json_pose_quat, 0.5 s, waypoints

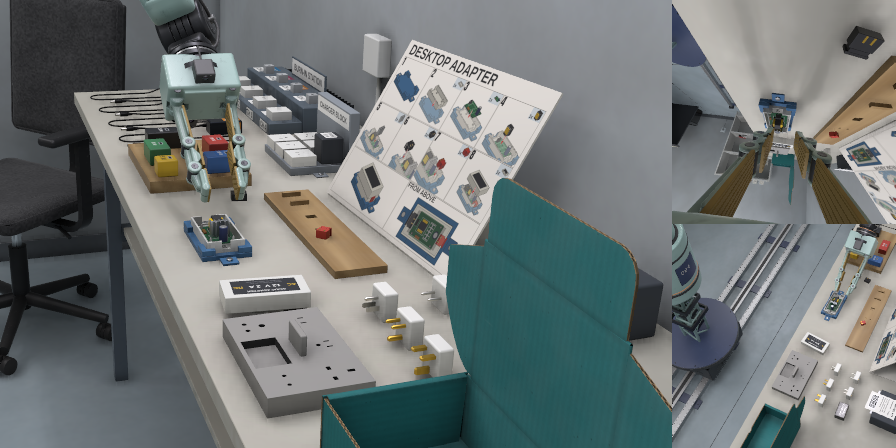R 826 206 78, -3 -83 -55, 100 -4 0, 41. Camera 493 -1105 525, 35 87 -35, 93 -36 4
{"arm": {"position": [0.826, 0.206, 0.078], "rotation": [0.329, 0.636, 0.609, -0.341], "gripper": 0.041}}

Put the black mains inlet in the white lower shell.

{"arm": {"position": [0.876, 0.305, 0.075], "rotation": [0.075, 0.750, 0.651, -0.086], "gripper": 0.044}}
